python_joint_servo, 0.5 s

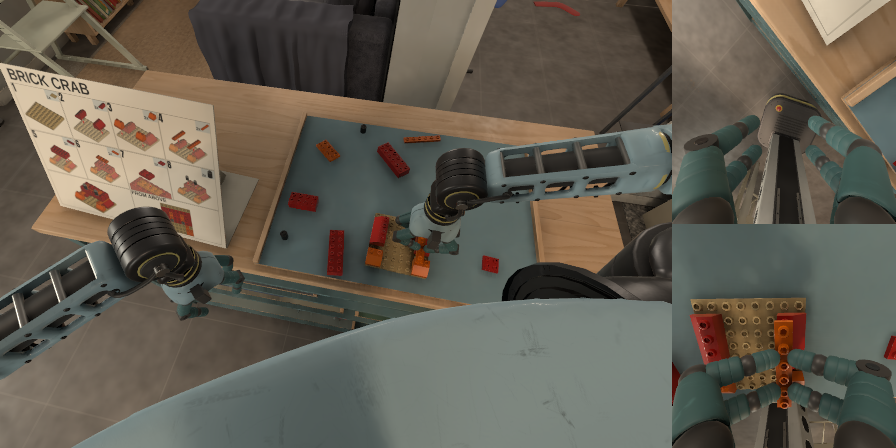R joints 76 80 -112 136 -120 68 6, 289 -267 876, 0 0 -100, -54 -84 0, 6, tips 19 -11 108, 19 11 108, -19 11 108, -19 -11 108. L joints 38 49 -67 130 -127 96 0, 318 143 897, 0 0 -100, 31 -95 0, 49, tips 18 33 131, 19 -33 131, -19 -33 131, -19 33 131. Torso joints 766. Base. Head -19 63. Camera 112 -21 1446, 43 -15 -89, -33 -95 0
right.servo_j([1.318, 1.394, -1.958, 2.379, -2.094, 1.182, 0.105])
right.gripper.move(0.006)
right.move_thumb(0.019, -0.011, 0.108)
right.move_index(0.019, 0.011, 0.108)
right.move_middle(-0.019, 0.011, 0.108)
right.move_ring(-0.019, -0.011, 0.108)
left.servo_j([0.663, 0.854, -1.167, 2.270, -2.208, 1.673, 0.004])
left.gripper.move(0.049)
left.move_thumb(0.018, 0.033, 0.131)
left.move_index(0.019, -0.033, 0.131)
left.move_middle(-0.019, -0.033, 0.131)
left.move_ring(-0.019, 0.033, 0.131)
torso.move(0.766)
base.move(0.000, 0.000, 0.000)
head.move(-0.333, 1.097)

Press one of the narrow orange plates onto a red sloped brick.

right.servo_j([1.293, 1.378, -1.970, 2.348, -2.120, 1.151, 0.107])
right.gripper.move(0.002)
right.move_thumb(0.019, -0.009, 0.108)
right.move_index(0.019, 0.008, 0.106)
right.move_middle(-0.019, 0.009, 0.107)
right.move_ring(-0.019, -0.009, 0.107)
left.gripper.move(0.050)
left.move_index(0.019, -0.033, 0.130)
